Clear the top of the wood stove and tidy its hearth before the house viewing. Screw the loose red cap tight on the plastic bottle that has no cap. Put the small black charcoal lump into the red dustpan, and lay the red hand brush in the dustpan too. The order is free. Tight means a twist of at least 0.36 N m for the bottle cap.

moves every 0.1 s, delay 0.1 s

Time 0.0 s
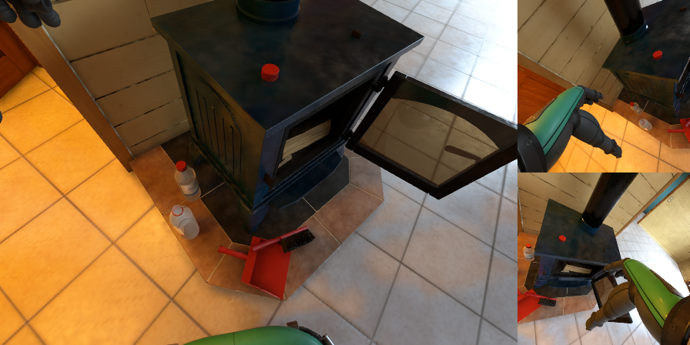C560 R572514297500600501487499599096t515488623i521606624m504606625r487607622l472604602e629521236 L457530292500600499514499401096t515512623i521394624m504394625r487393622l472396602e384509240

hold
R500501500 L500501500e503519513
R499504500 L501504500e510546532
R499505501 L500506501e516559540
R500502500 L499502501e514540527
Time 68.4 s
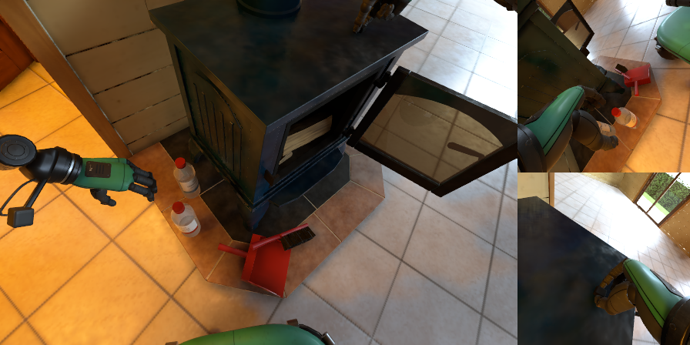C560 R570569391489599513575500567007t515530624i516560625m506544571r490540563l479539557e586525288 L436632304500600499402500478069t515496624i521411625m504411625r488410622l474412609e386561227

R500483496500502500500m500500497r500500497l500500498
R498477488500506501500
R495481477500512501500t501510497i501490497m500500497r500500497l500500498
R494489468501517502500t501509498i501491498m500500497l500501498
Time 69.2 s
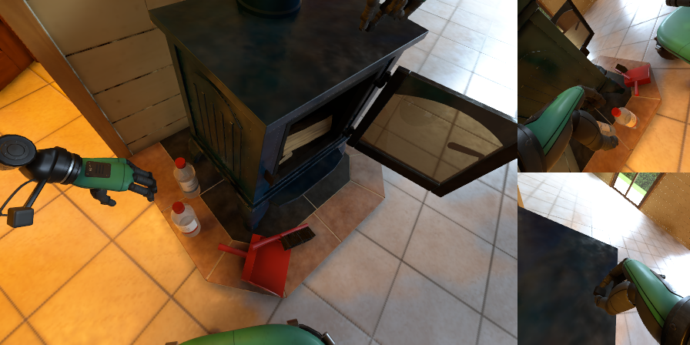C560 R567561376490598518591502542007t515530624i516560626m507544564r490540558l478541552e594522284 L436632304500600499402500478069t515496624i521411625m504411625r488410622l474412609e386561226

R493502461500521503500t502515496
R493502462500521504500r499501499
R494501464499520504500r500502499e506497496
R494501467499520504500e505490496
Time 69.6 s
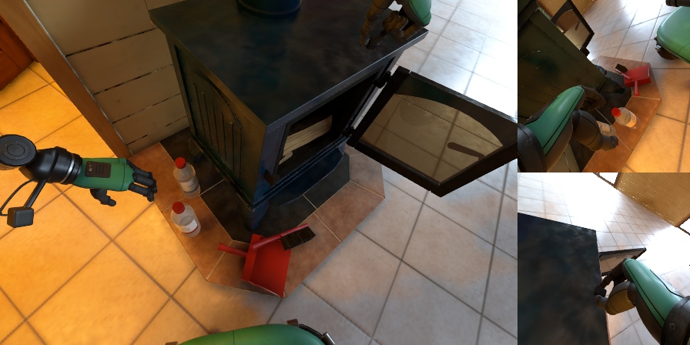C560 R564561361490597522599506515007t515530624i516560626m507545563r490541557l478542551e598523282 L436632304500600499402500478069t515496624i521411625m504411625r488410622l474412609e386561227

R495500469499520504500e504486496
R495501472499520505500e503486496
R496501474499520506500e503486496
R497501477499520507500e502487497
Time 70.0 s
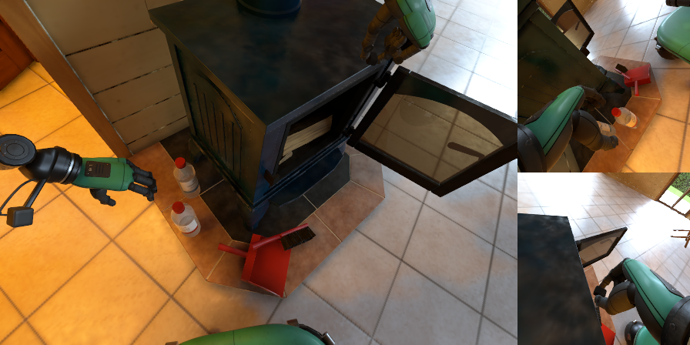C560 R561562348491596525598513488007t515530624i516560626m507545563r490543556l478542551e600519280 L436632304500600499402500478069t515496624i521411625m504411625r488410622l474412609e386561227

R497501480498520507500e501485497
R497501484498520507500e501484496
R498500486498519507500e500486497
R499501489498519508500e501487496
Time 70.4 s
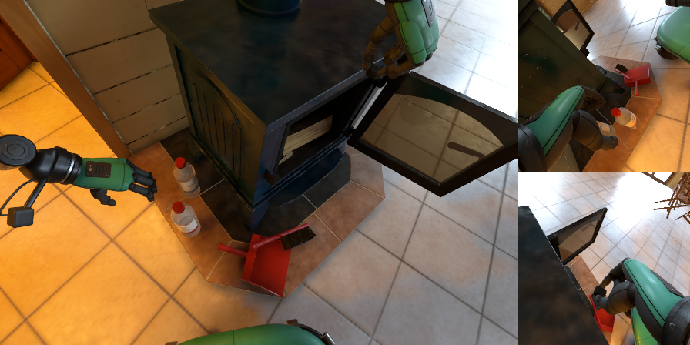C560 R560562340489596526590521461007t515530624i516560626m507545563r490543556l478542551e600513278 L436632304500600499402500478069t515496624i521411625m504411625r488410622l474412609e386561226

R500501492497519508500e500485496
R500501495497519508500e499486497
R499502496497518508500e500493498
R499505496497518508500t502511497i502490496
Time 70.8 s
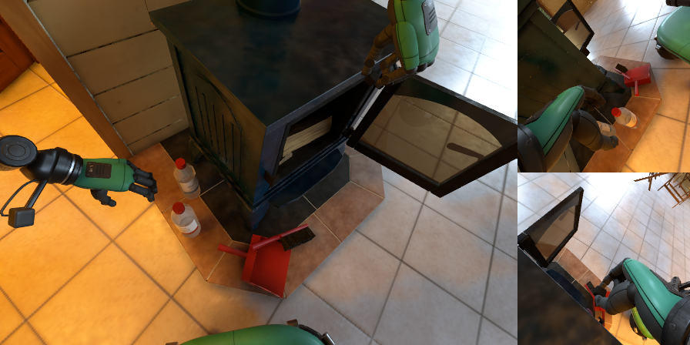C560 R559564337485595527574529439007t515530624i516560626m507545563r490543556l478542551e600507277 L436632304500600499402500478069t515496624i521411625m504411625r488410622l474412609e386561227

R499507494497519508500t501507499i501493498
R499510492496519508500m500500501r500500501
R498513491496519507500t501507498i501493498m500499502l501499501
R498515490496519507500r500499501
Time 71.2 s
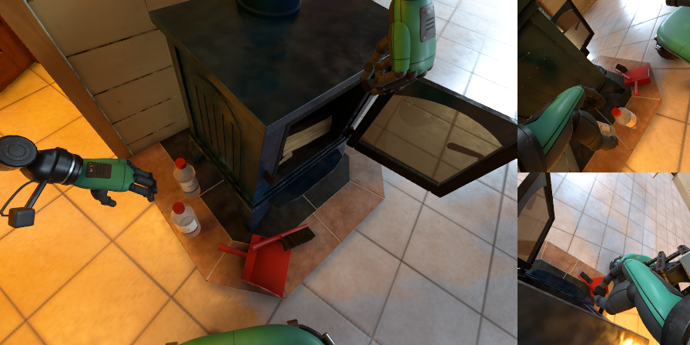C560 R559566335482595527551533421008t515530625i516560626m507545563r490543556l478542551e602509276 L436632304500600499402500478069t515496624i521411625m504411625r488410622l474412609e386561227

R498518488496519506500
R497520486496518506500
R496522484496519506500
R496524484496519506500
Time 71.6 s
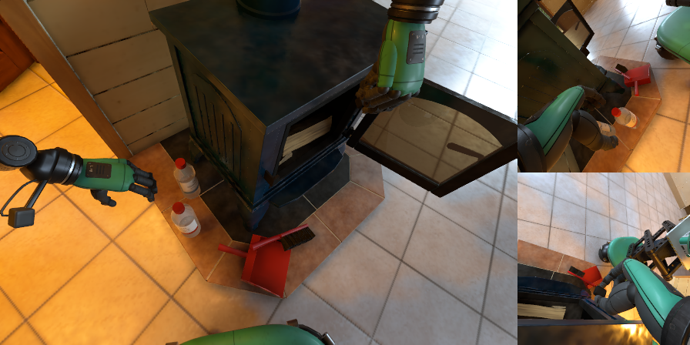C560 R557574330481594527525531408008t516529624i516560626m507544564r490542557l479541552e606513274 L436632304500600499402500478069t515496624i521411625m504411625r488410622l474412609e386561227

R495526483496519505500t501509498i501491497
R495528481496519504500t501511498i502490497m500501500r500501499
R495530480496519504500t501509498i501492497m500501499l500501500
R496524483496515504500t501511498i502490497l500501499
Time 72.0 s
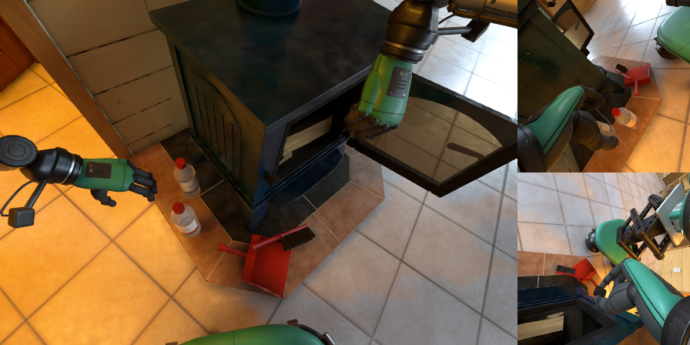C560 R555584323482595527497527404007t516530624i516560625m507544564r490542557l479541552e610518271 L436632304500600499402500478069t515496624i521411625m504411625r488410622l474412609e386561227

R498512491498508502500t501512497i501489496
Rt501513496i502487496m500500499
R500500500t501508498i501491498
R500500500500500501500t500507498i501493498m499500500
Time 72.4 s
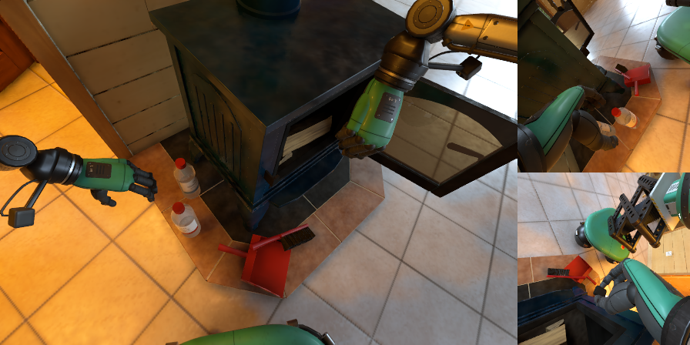C560 R554590319483595526483524404007t516530625i516560625m507545563r490543556l478542551e613521268 L436632304500600499402500478069t515496624i521411625m504411625r488410622l474412609e386561227

Rm500500501r500500501l500499501
R500502498500501500500m500500502
R498512491499507501500
R496525484497515503500
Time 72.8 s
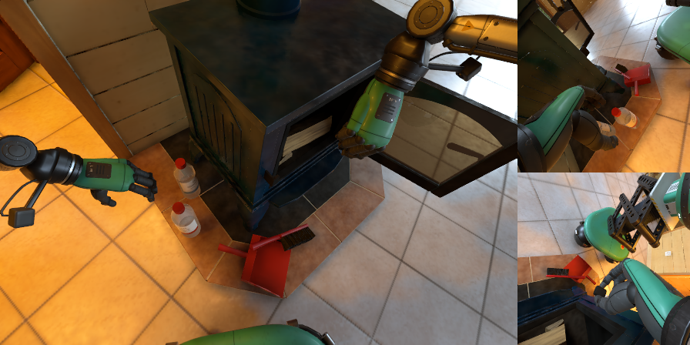C560 R554591319482595526482523404008t515530625i515560626m507545564r490543557l478541552e613521268 L436632304500600499402500478069t515496624i521411625m504411625r488410622l474412609e386561227

R495531480496519504500
R494531480496520504500t501509498i501491497
R494529481496520504500t501510498i501489497m500500499r500500499
R495528482496520504500t501512497i502488496l500501499
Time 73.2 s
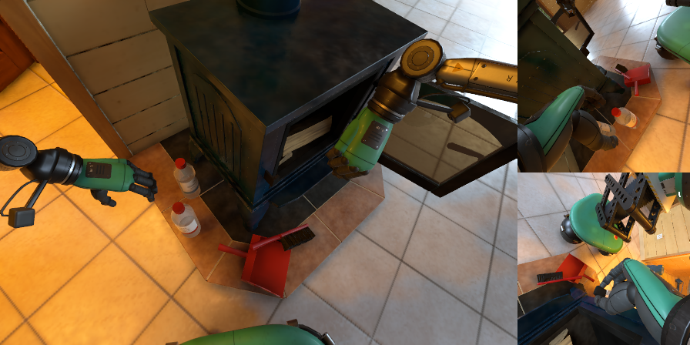C560 R552602312485595526460518410008t515530625i515560625m507545565r490543557l478541552e616526264 L436632304500600499402500478069t515496624i521411625m504411625r488410622l474412609e386561227

R495527483496519504500t501513497i502487496
R495526484496519504500t502514496i503486495m500500499
R495525485496519504500t502515496i503485495
R496523486495520504500r499500499e505504492
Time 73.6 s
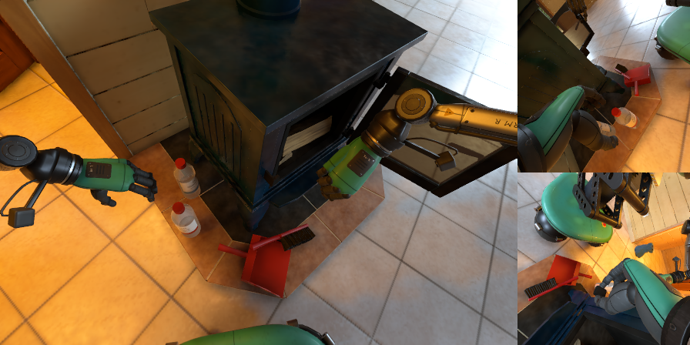C560 R550613305487596524436510424007t515530625i516560626m507545564r490543557l478542551e619529259 L436632304500600499402500478069t515496624i521411625m504411625r488410622l474412609e386561227

R496522487495520504500
R496520490496519504500
R496518490496519504500t502514496i501487495
R496517491495519503500t502515495i501485494
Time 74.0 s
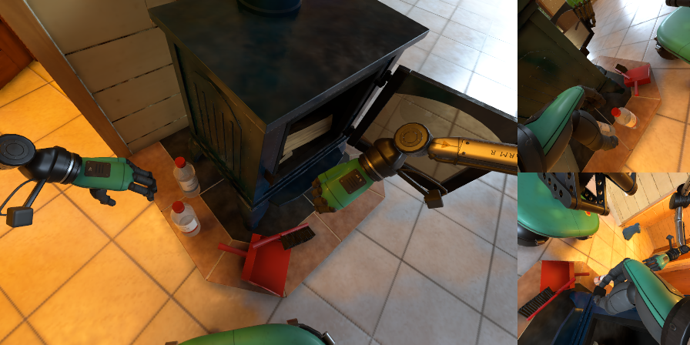C561 R548622299488597521417501444007t515530625i517560626m507545563r489543556l478542551e621531256 L436631303500600499402500478069t515496624i521411625m504411625r488410622l474412609e386560226

R496517491495520503500
R495517492495520503500t502513496i502488496
R495519491495519503500t501514496i502487495
R495521491495519503500t501513496i502488496
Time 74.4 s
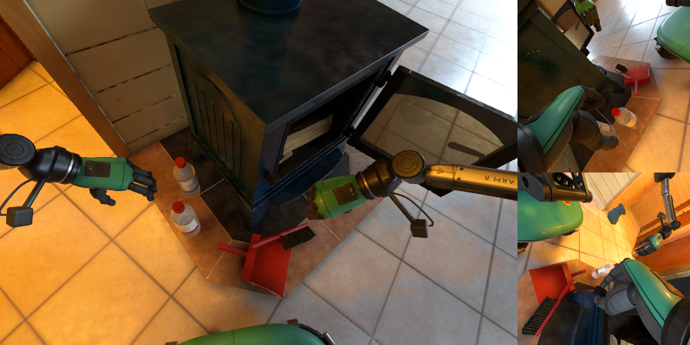C560 R546629296489598517405494470007t516530624i516559625m507545563r489543556l478542551e622533253 L436631304500600499402500478069t515496624i521411625m504411625r488410622l474412609e386560226

R494524490496520502500t501515496i502486495
R493527489496520501500
R491531487496520500500
R490534486496520500500
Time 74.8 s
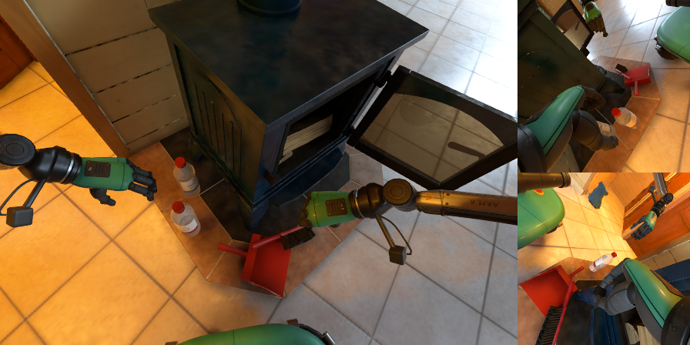C560 R544639292490599513401490497007t516530624i516560625m507545563r489543556l478542551e621536254 L436631304500600499402500478069t515496624i521411625m504411625r488410622l474412609e386560226

R489538484497520499500
R488542483497520499500
R486546482498520498500e478530516
R485549480498520498500e478541506
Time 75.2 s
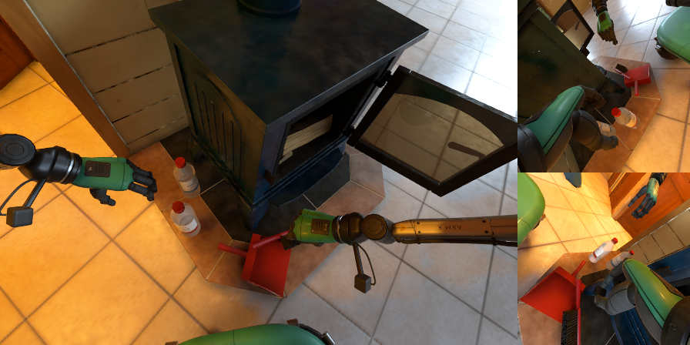C560 R540654286494599510404492526007t516530625i516560625m507545563r489543556l478542551e615543261 L436631304500600499402500478069t515496624i521411625m504411625r488410622l474412609e386560226

R484552479498520497500e476547499
R484553479498520497500
R485553480499520497500
R487551483500519497500e467545490
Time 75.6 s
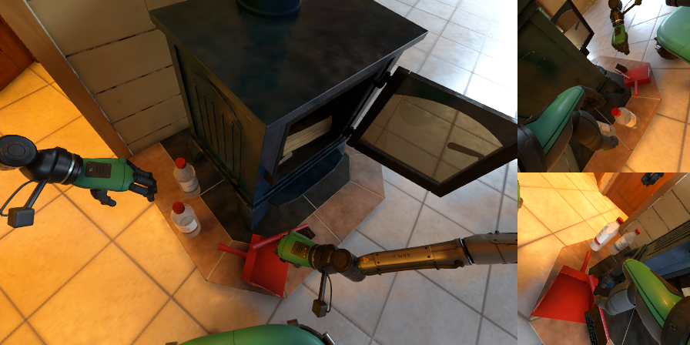C560 R534676278500600506414497552007t516530625i516560625m507545563r489543556l478542551e606561263 L436632304500600499402500478069t515496624i521411625m504411625r488410622l474412609e386561227

R490546487500518497500e468540489
R492540492500516498500e470534487
R496534494500514499500e475527485
R498528498501512500500e478522486
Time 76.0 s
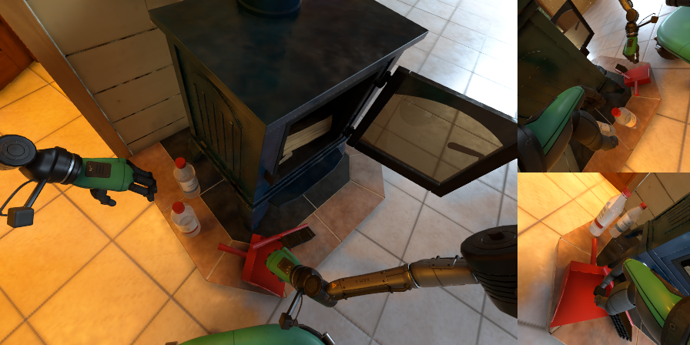C560 R530695273505600504430500572007t516530625i516560625m507545563r489543556l478542551e593577258 L436632304500600499402500478069t515496624i521411625m504411625r488410622l474412609e386561226

R499522500501509500500
R499517500500506500500
R500509500500504499500
Rt501511497i501490497r500501500
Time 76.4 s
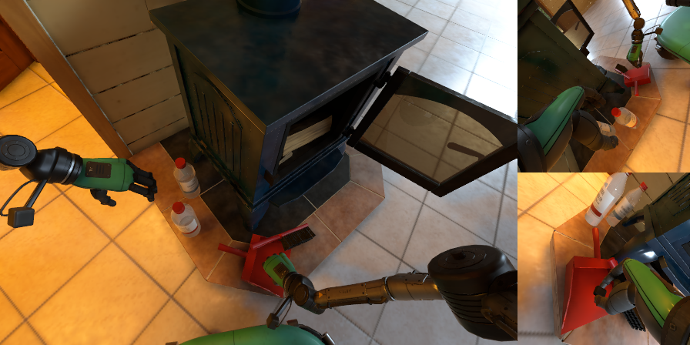C560 R530705272505600504440500580007t516530625i516560625m507545563r489543556l478542551e585585253 L436632304500600499402500478069t515496624i521411625m504411625r488410622l474412609e386561227

Rt501507498i501494498
Rm500500501r500500501l501500501
Ri501493498
R500504501m500500502r500499501l501499501
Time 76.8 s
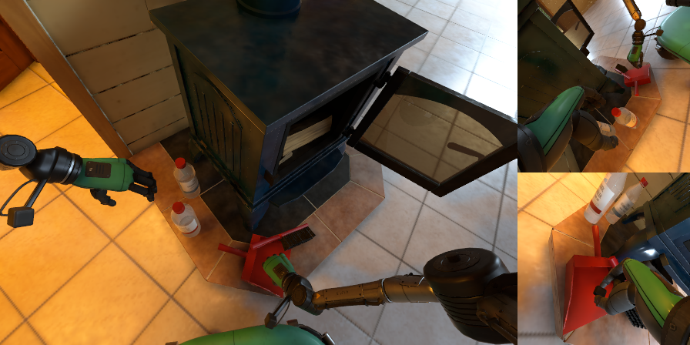C560 R530706272506600504442500581008t516530624i516560625m507545563r490543557l478542551e585585253 L436632304500600499402500478069t515496624i521411625m504411625r488410622l474412609e386561227

R501511502
R501519502
R502523503
R502522502t500508498i501491497
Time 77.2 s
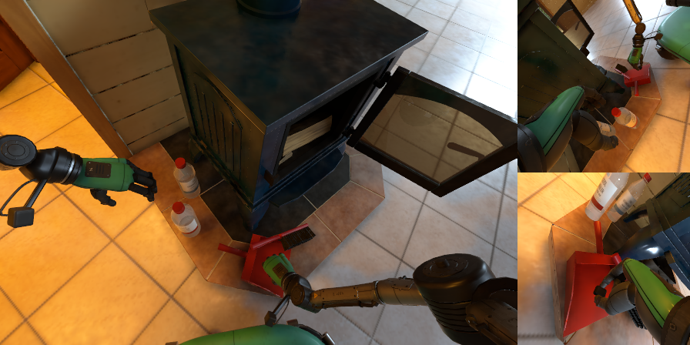C560 R530712273506600504442501581008t516530624i515561625m507545565r490542557l478541552e581588251 L436632304500600499402500478069t515496624i521411625m504411625r488410622l474412609e386561227

R502518502t501510498i502489497m500500499
R501512501t501511497i502488496r500501499l500501499
R500506501t501510498i502490497m500500498
Rt501507499i501493498m500500499
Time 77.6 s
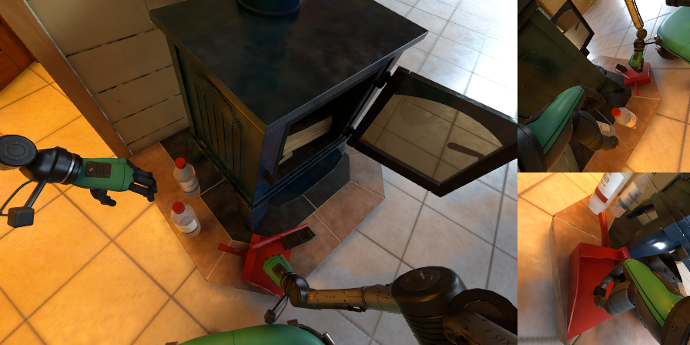C560 R531718274506600504442500581007t516530624i516560625m507545564r490543557l478541552e574592247 L436632304500600499402500478069t515496624i521411625m504411625r488410622l474412609e386561227

Rm500500501l501500501
Rr500499501
hold
R500502500
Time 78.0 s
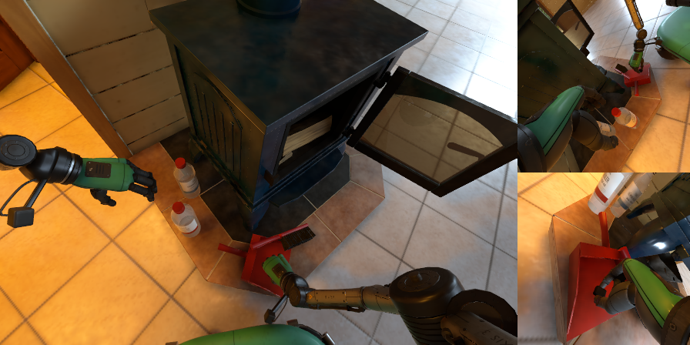C560 R531718274506600504442500581008t516529625i516560625m507545564r490543557l479542552e573592247 L436632304500600499402500478069t515496624i521411625m504411625r488410622l474412609e386561227

R500504500
R500505499
R500505500
R500505500
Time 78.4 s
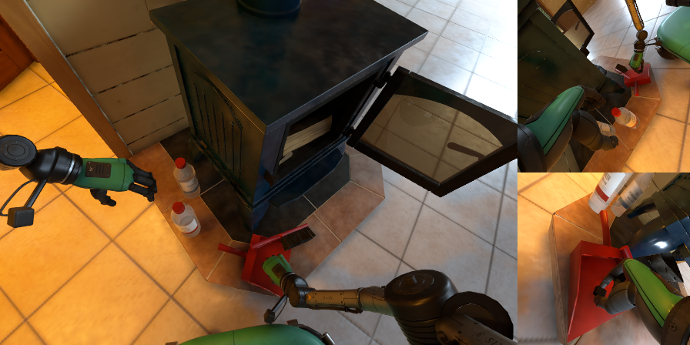C560 R531720274506600504442500581008t516529625i516560625m507545565r490542558l479542552e571593246 L436632304500600499402500478069t515496624i521411625m504411625r488410622l474412609e386561227

R500505500
R500504499
R500503500
R500503500
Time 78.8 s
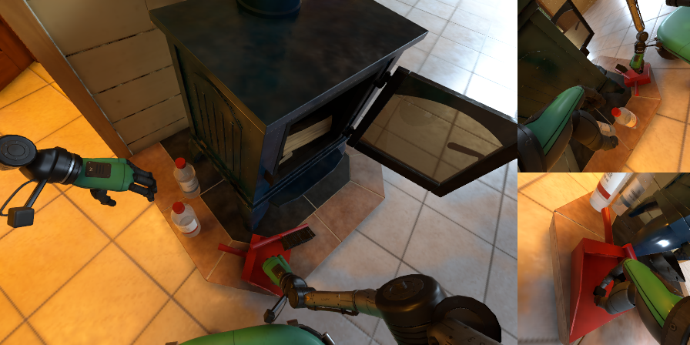C560 R531722274506600504442500581008t516529625i516560625m507545565r490542558l479542552e568594245 L436632304500600499402500478069t515496624i521411625m504411625r488410622l474412609e386561227

R500503500
R501504500
R500504500
R499503499
